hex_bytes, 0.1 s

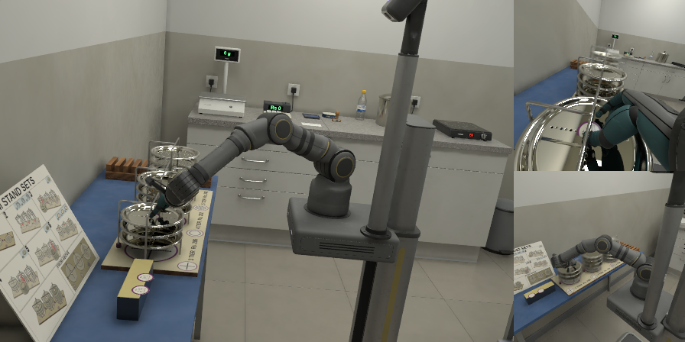R -233 561 1373, -56 80 20, 22 -9 97, 18, tips 14 18 105, 12 61 105, 5 36 62. Base. Camera 1511, 3 29 96, 99 -10 0

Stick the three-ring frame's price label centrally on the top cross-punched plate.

80D8067D1800800800B77800800800800800800800800800800800800
